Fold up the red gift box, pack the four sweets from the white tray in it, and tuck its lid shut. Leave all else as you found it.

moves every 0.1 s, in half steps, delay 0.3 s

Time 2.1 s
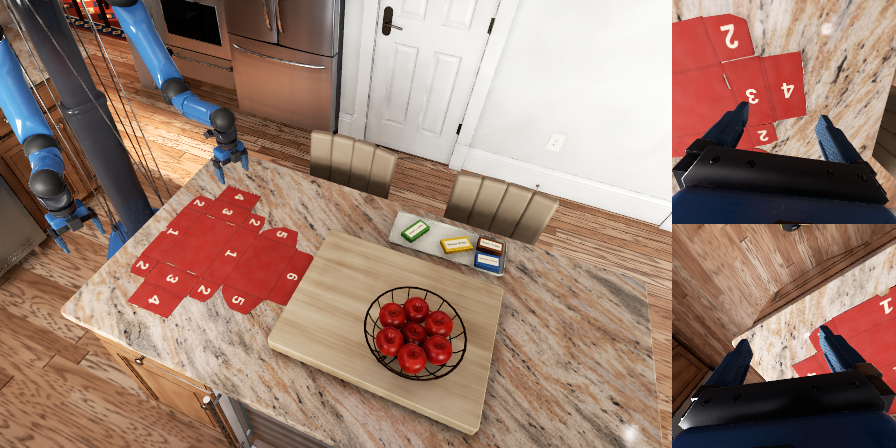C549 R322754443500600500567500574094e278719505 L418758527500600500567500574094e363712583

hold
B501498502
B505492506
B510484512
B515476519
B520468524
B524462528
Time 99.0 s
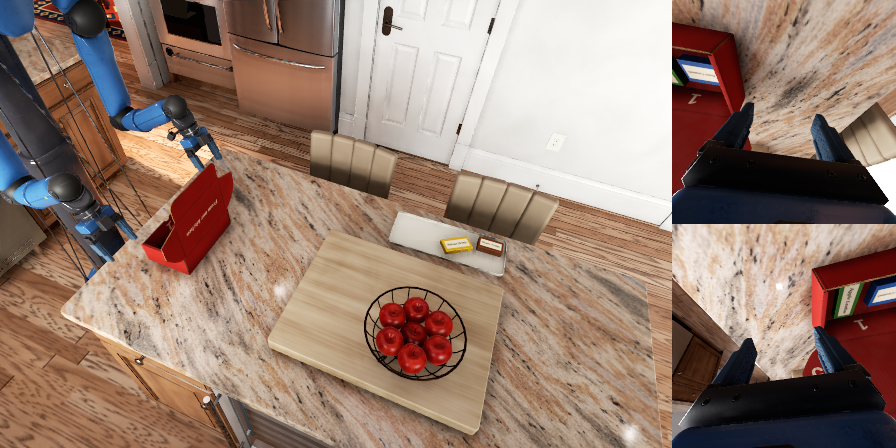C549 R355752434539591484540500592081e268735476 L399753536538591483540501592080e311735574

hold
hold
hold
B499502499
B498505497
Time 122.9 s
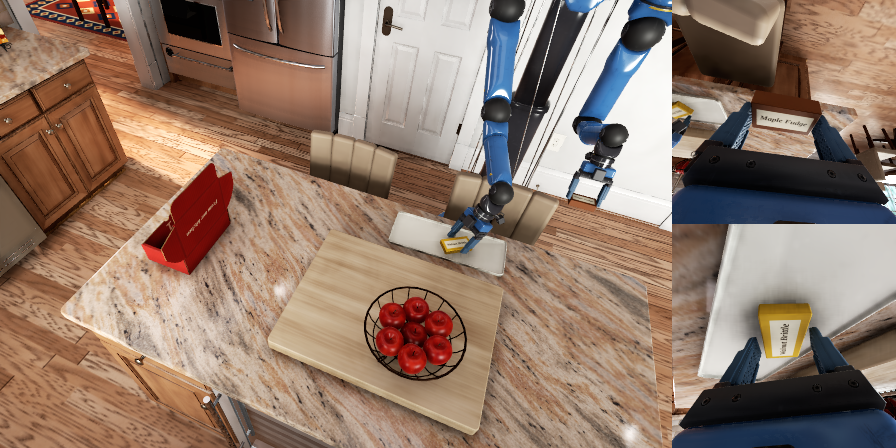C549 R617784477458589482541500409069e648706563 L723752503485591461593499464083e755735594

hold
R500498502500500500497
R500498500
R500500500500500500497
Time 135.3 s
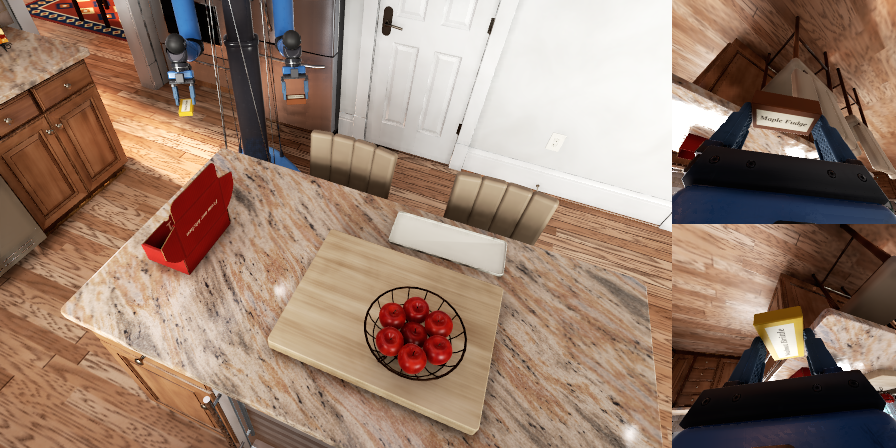C549 R351752627507591459599500517054e339735722 L465752647508591458599499517083e445735741

B504489507
B506485509
B508480511
B509476513
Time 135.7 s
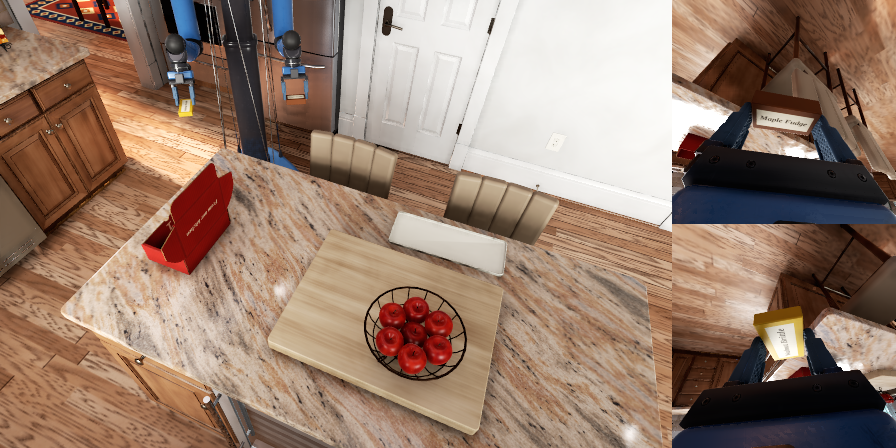C549 R351752625508591459598500518054e337735720 L464752646508591459598500519083e442735740

B511472516
B513469519
B514465521
B515462523
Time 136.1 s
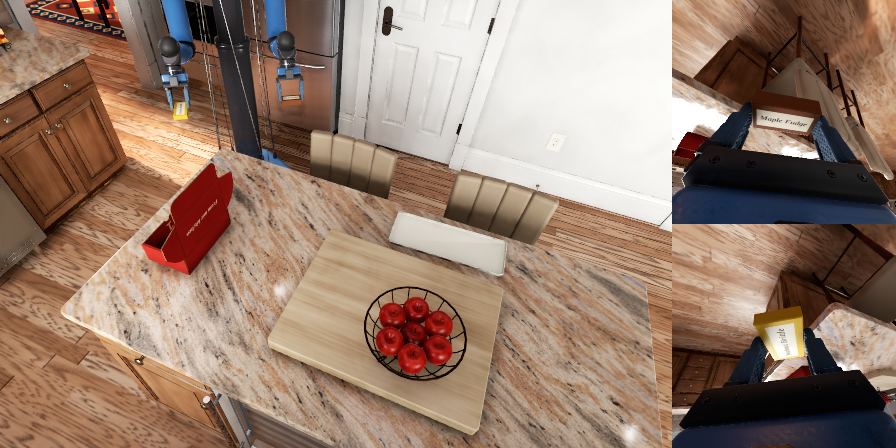C549 R346752618509591459598500522054e328735712 L458752643510591459598500522083e433735736

B517459525
B518456527
B519452528
B521449530
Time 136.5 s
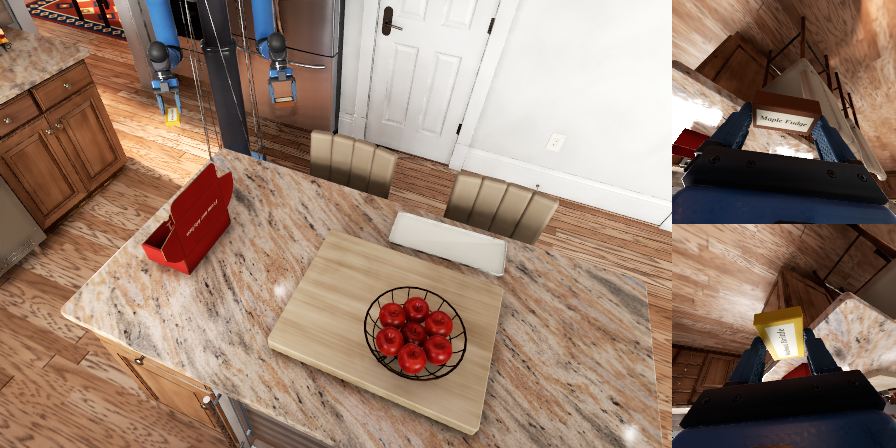C549 R341752605512591460596500529054e316735698 L450752639513591460596500529083e419735730

B522447532
B523445533
B524442535
B525440536
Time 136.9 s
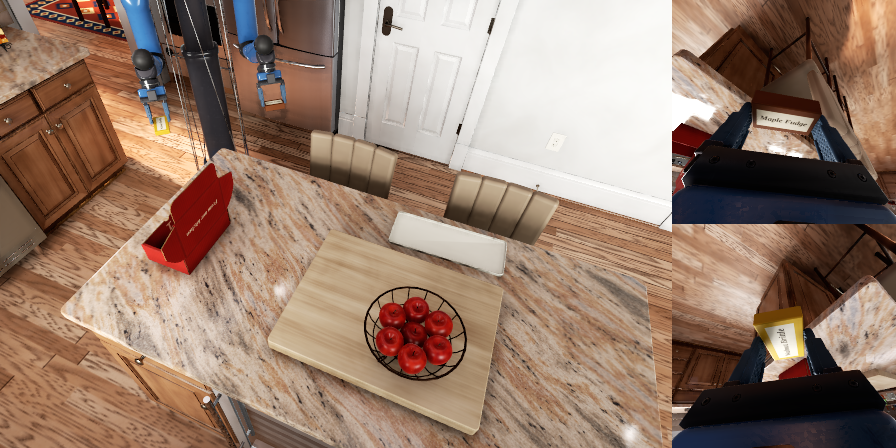C549 R334752588516591461593500538054e301735678 L440752632516591461593500538083e400735719

B526438537
B527436538
B527435539
B528434539
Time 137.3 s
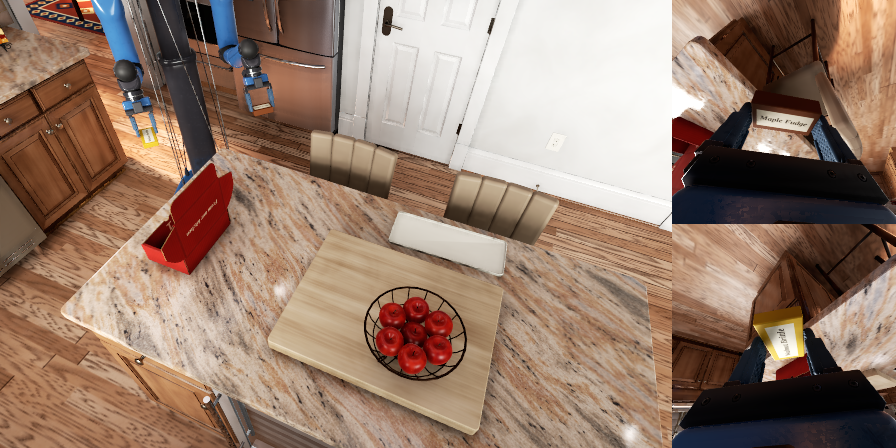C549 R328752567520591463588500548054e285735653 L428752622521591463588500548083e379735705

B528433540
B528433541
B528433541
B529432540
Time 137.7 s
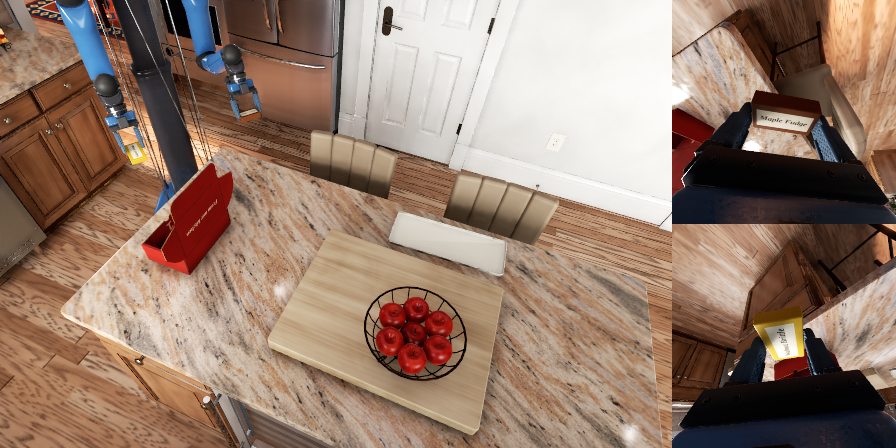C549 R323752543525591466581500558054e271735623 L417752610525591466581499558083e358735686

B529432540
B528433540
B528434540
B528434540
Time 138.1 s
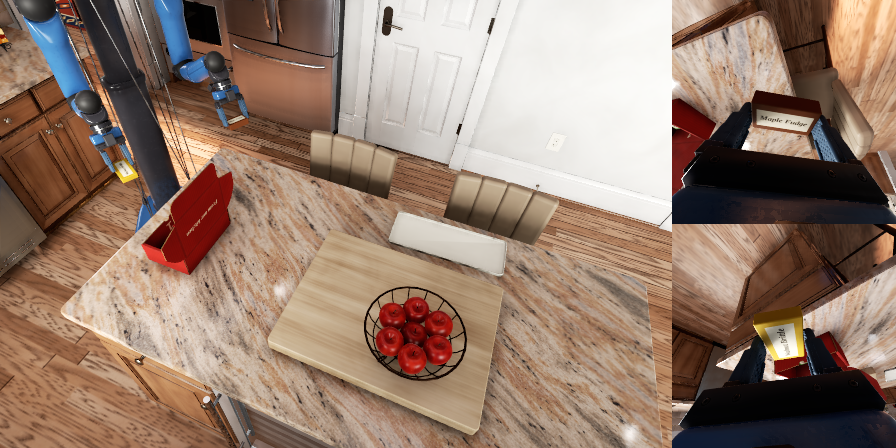C549 R323752518529591469573500568054e260735590 L407752596529591469573500568083e338735664

B527435539
B526437538
B526439537
B525441536
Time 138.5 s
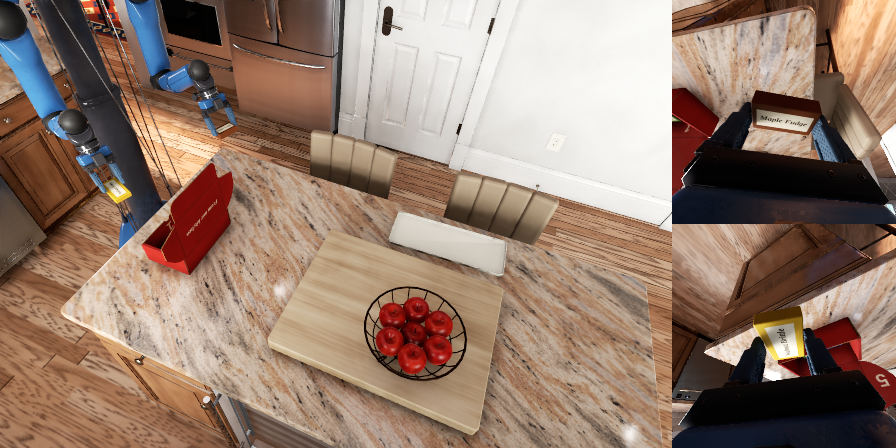C549 R325752490533591473563500577054e254735558 L398752580533591474563499578083e323735640

B524442534
B523444533
B522447532
B520450530
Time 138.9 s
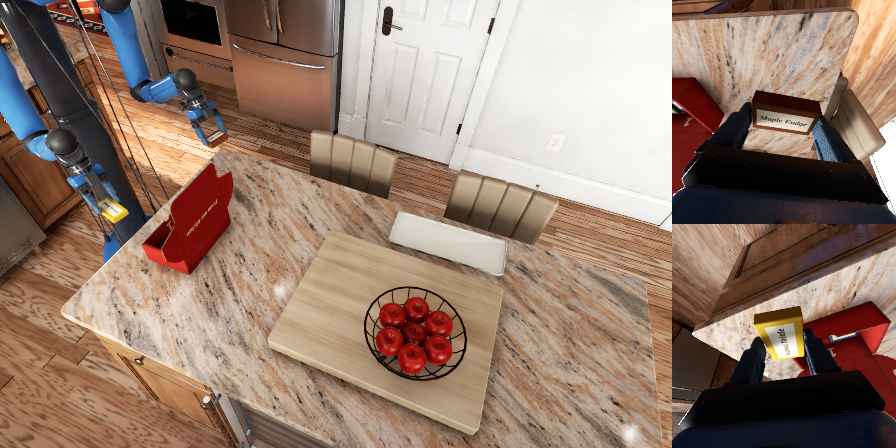C549 R330752469535591477554500584054e252735528 L393752566536591478554499584083e311735618

B519453528
L500500504498500500500 B518455527
L500500502 B517459525
B515462523
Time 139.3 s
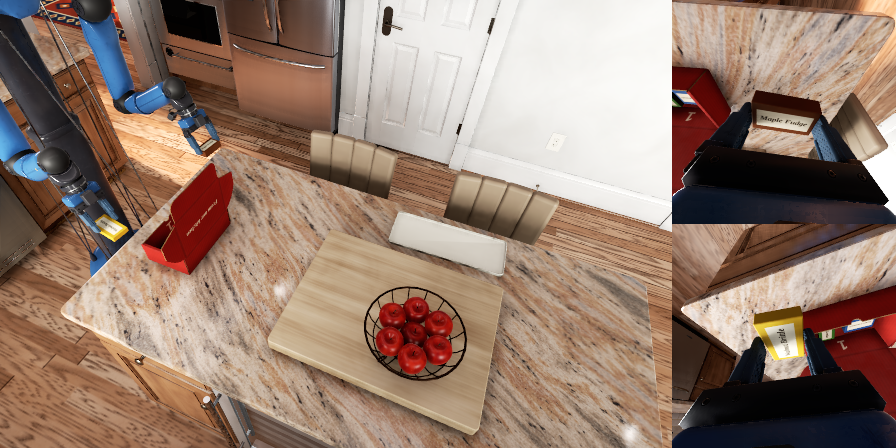C549 R336752452537591481546500589054e253735502 L389752554538591481546499589083e303735597

B514466520
B512469518
B511473516
B509477514
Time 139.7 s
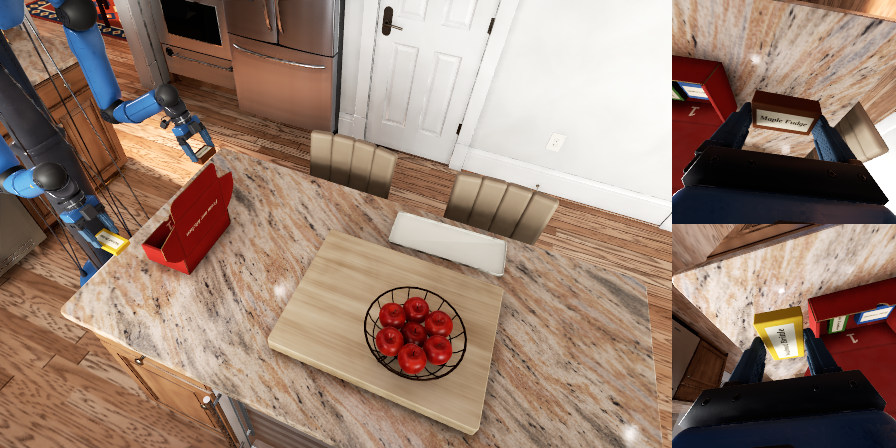C549 R341752440538591483541500591054e255735483 L388752545539591483541500591083e298735582

B507481511
B505485509
B504490506
B503494504
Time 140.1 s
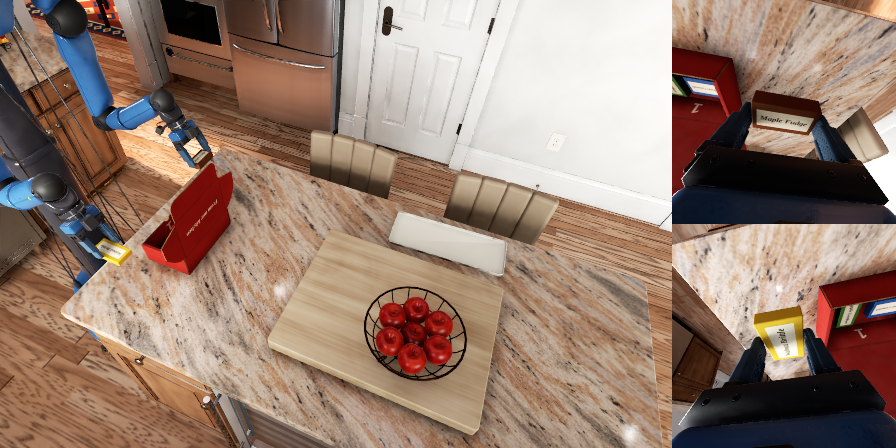C549 R345752432539591485536500593054e257735472 L387752539539591485536500593083e296735572

hold
hold
hold
hold
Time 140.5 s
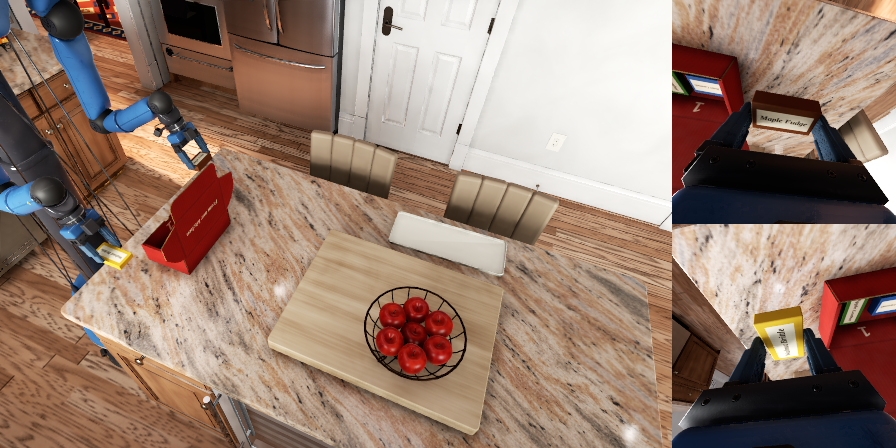C549 R346752430539591485535500594054e258735468 L387752538540591485535500594083e295735569

hold
hold
L504502483500500502500
L510506465
